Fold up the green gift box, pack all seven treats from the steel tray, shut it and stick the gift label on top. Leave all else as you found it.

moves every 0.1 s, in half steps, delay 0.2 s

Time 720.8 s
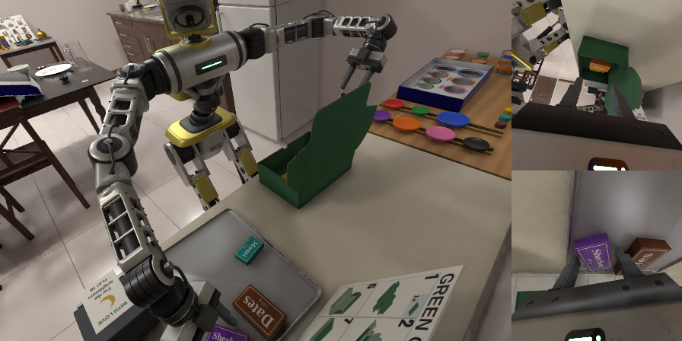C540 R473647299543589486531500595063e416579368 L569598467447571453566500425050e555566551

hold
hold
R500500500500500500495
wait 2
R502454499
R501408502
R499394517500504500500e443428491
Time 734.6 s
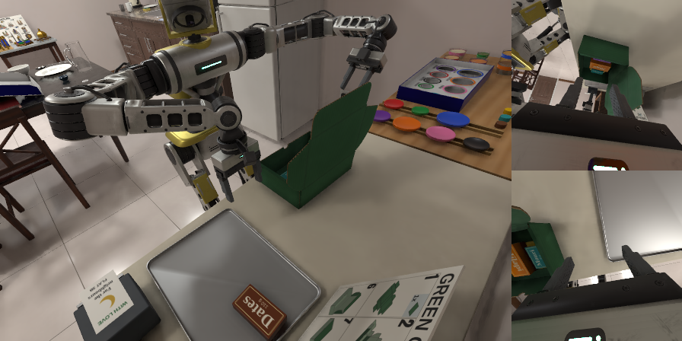C540 R481621374509599492428501431088e406553367 L569598467447570453566500425050e555566551

R514516396491496492500
R518516395490496493500e506510498
R520516395490496493500e514512498
R522516396491496490500e522514498
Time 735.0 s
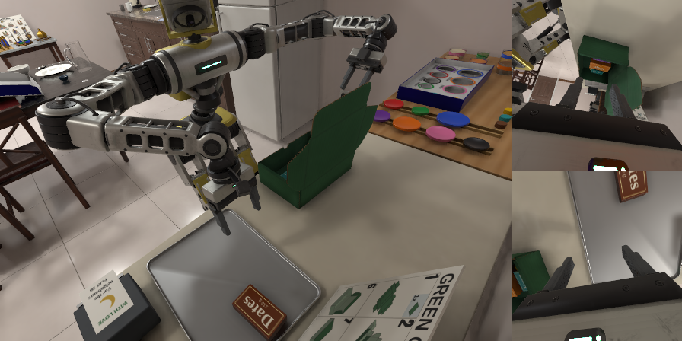C540 R482625351515598487430501428088e404557367 L569598467447571453566500425050e555565551

R520518396491496490500
R521516398491496492500
R523516398490496493500
R521516405491498492500
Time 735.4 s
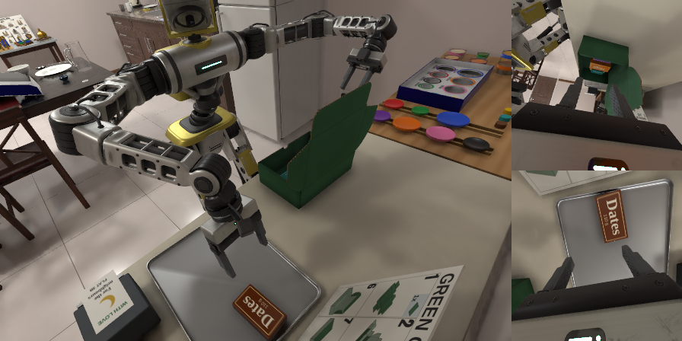C540 R487628328522596481433501426088e410561366 L569598467447571453566500425050e555566551

R513510442494498493500
R507502481
hold
hold
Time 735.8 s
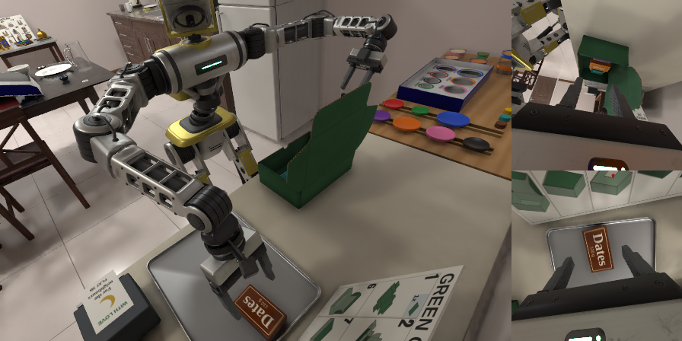C540 R489631314526594478434500425088e416565367 L569598467447571453566500425050e555565551

hold
hold
R502528499500502500484
R503558497
R503570497
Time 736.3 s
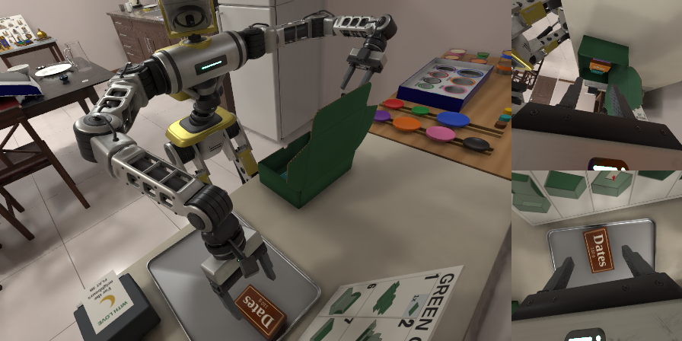C540 R490633314526594477433500425080e417566367 L569598467447571453566500425050e555565551

R502562499
R500544500
R500524500
hold
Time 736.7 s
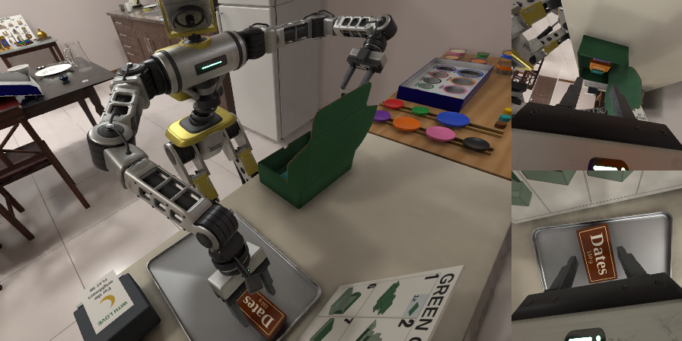C540 R490645314526594477433500426072e420573368 L569598467447571453566500425050e555566551

R500502500
R500500500500500500481
hold
hold
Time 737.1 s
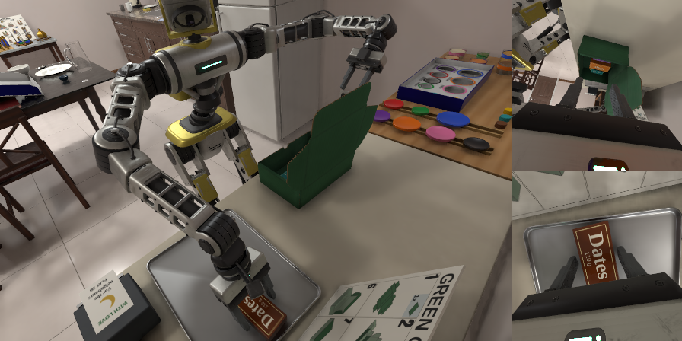C540 R490647314526594477433500426072e420574368 L569598467447571453566500425050e555566551

hold
hold
R500500500500500500495
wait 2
R500454500
R501408502
R498392515500502500500
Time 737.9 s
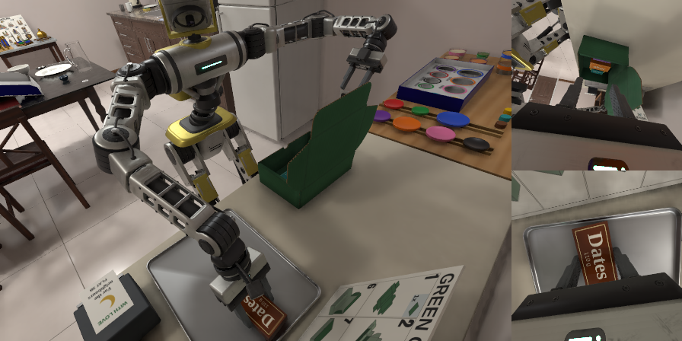C540 R490647314525594478433500425058e420572367 L569598467447571453566500425050e555566551

R493406535
R488434562500504500500e451452497
R483462586500506500500e444458501
R481484601
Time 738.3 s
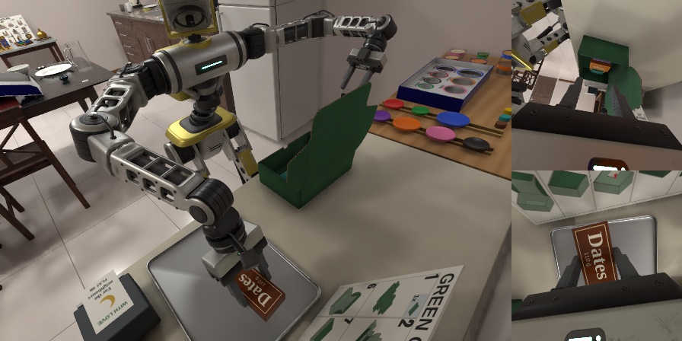C540 R489624322525594476432500427058e411561366 L569598467447571453566500425050e555566551

R480494604502504499500
R480496604502504499500
R480496605500504500500
R480496605501504502500
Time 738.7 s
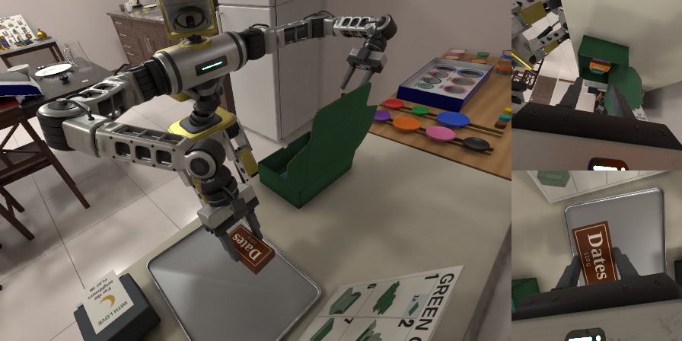C540 R485621341525594475430500429058e400556367 L569598467447571453566500425050e555566551

R482498605502506501500
R488498605
R499496606500504500500
R520496600500504500500e558482498
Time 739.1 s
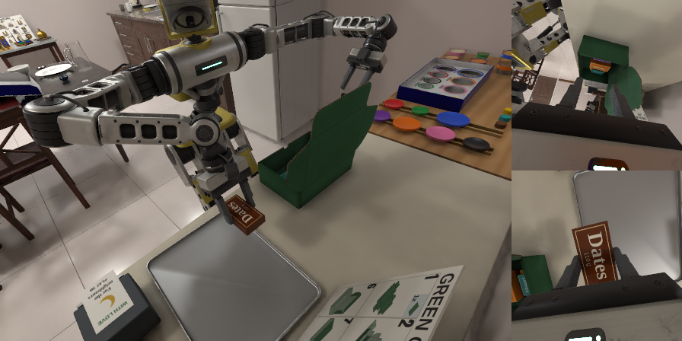C540 R480620365523594475427500432058e398555368 L569598467447571453566500425050e555566551

R541496594502504499500e584480501
R561498584e600484507
R573498575500502500500
R580496571
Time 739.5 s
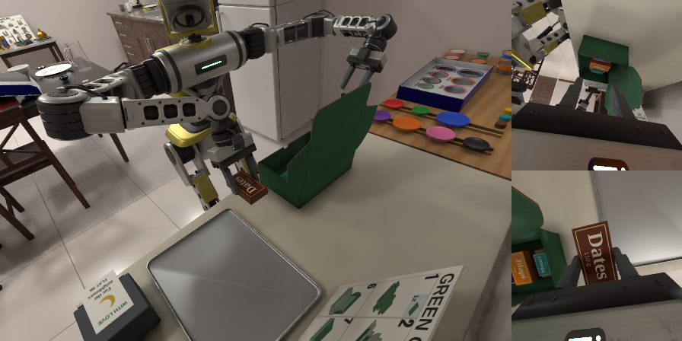C540 R486620386523594474425500434058e415551368 L569598467447571453566500425050e555566551

R580496571
R580496569
R580496569
R580496569
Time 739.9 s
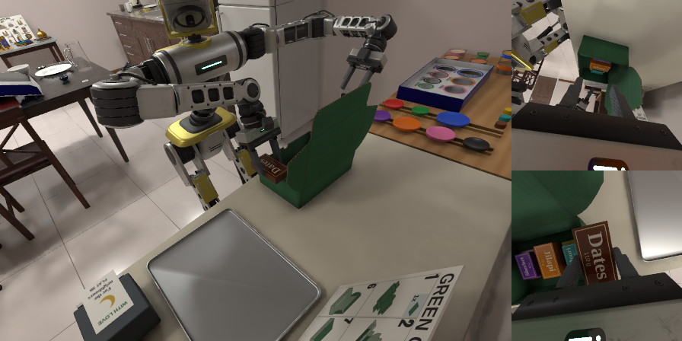C540 R504619402522594474424500434058e439550375 L569598467447571453566500425050e555566551

R580498569
R572516563
R561540553
R538570531
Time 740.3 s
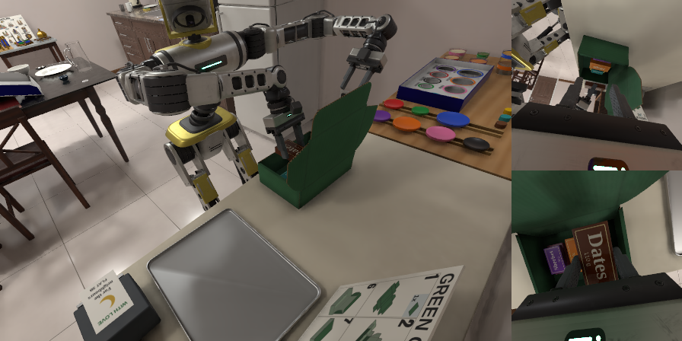C540 R522619417522594474424500434058e458553388 L569598467447571453566500425050e555566551

R515588510
R502568499
R498534499502500499514
R499510498502500499508
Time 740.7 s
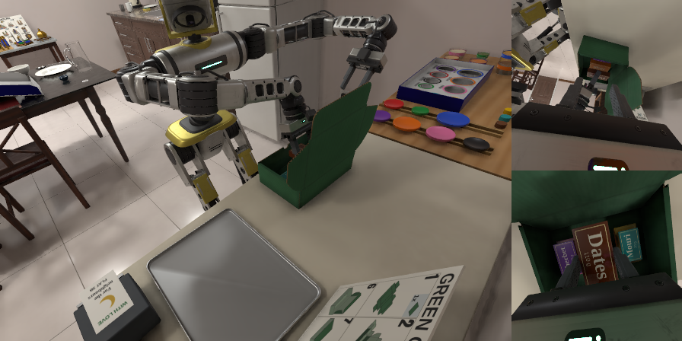C540 R529635423522594474425500434058e464562393 L569598467447571453566500425050e555566551

R499504498500500500500
hold
hold
hold
